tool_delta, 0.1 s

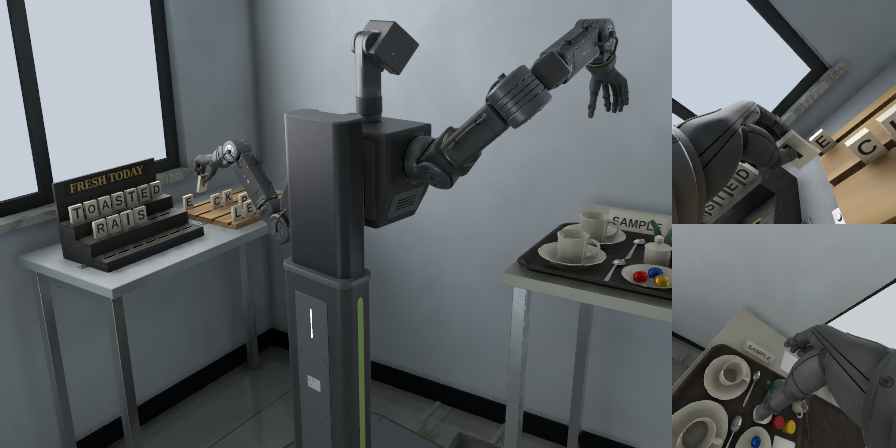R 602 293 1633, 0 100 0, 71 0 71, 81, tips 13 -10 103, 18 89 104, 3 90 105, -11 90 102, -24 88 86. L -449 586 2238, -42 88 23, 70 47 -53, 6, tips 13 -29 104, 20 -48 105, 5 -47 105, -8 -35 47, -18 -35 43. Base. Camera 713, -1 32 95, 100 3 0

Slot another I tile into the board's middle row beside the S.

R500500500 L427518495499496501494t501485494i499506497m499507497r500500500l500500500 B500500500
